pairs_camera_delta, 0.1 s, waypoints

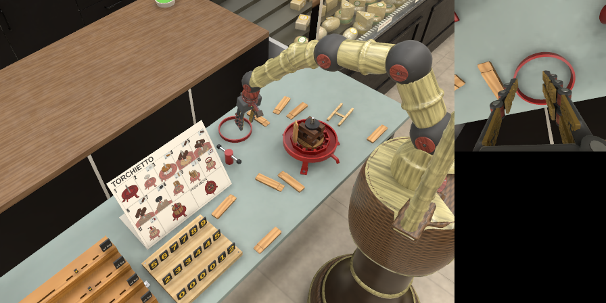R 79 -131 1870, -6 48 87, -86 42 -29, 48. Base. Camera 1415, -5 -65 -76

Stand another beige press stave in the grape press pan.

position x=+0 y=+0 z=+0 rotation rx=-0.5 ry=+0.6 rz=+0.2 | base forward=-11 left=-85 turn_left=+4.2
